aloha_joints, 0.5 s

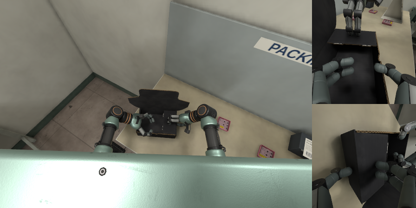R joints -6 -1 90 35 -83 -91, 390 -92 864, 4 59 -81, 5 80 59, 48, tips 0 -34 131, 12 32 131, -12 31 131. L joints -4 -3 81 53 -85 -12, 362 28 877, -6 -82 -57, -100 5 2, 42, tips 0 30 130, 12 -29 130, -12 -29 131. Torso joints 886. Base. Head 2 62. Camera 114 2 1629, 47 1 -88, 3 -100 0
[-0.074, -0.046, 1.408, 0.918, -1.485, -0.201, 0.33, 0.000, 0.030, 0.130, 0.012, -0.029, 0.130, -0.012, -0.029, 0.131, -0.098, -0.022, 1.569, 0.616, -1.446, -1.581, 0.38, 0.000, -0.034, 0.131, 0.012, 0.032, 0.131, -0.012, 0.031, 0.131, 0.886, 0.000, 0.000, 0.000, 0.032, 1.084]

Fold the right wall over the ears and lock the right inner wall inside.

[-0.080, -0.044, 1.392, 0.921, -1.461, -0.236, 0.34, 0.000, 0.031, 0.131, 0.012, -0.029, 0.130, -0.012, -0.030, 0.130, -0.067, -0.076, 1.468, 0.379, -1.393, -1.585, 0.35, 0.000, -0.033, 0.130, 0.012, 0.031, 0.131, -0.012, 0.031, 0.131, 0.886, 0.000, 0.000, 0.000, 0.032, 1.083]
